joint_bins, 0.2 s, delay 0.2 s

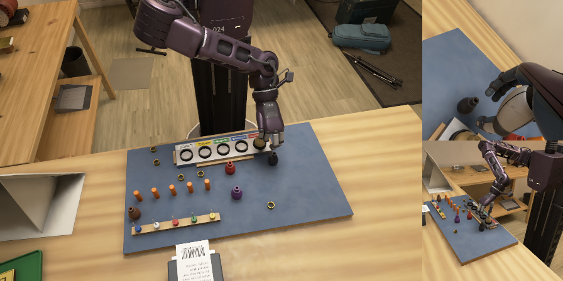R joints 109 10 -120 108 57 -65 107, 499 50 116, 4 -1 -100, 100 7 4, 30, tips 13 18 104, 20 60 105, 6 60 105, -8 33 54, -18 33 49. Torso joints 682. Base. Camera 914 -144 719, -59 4 -81, 15 99 -6

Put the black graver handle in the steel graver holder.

126 127 127 125 128 131 127 94 128 128 128 128 128 128 128 128 128 128 128 129 128 128 128 128 128 128 128
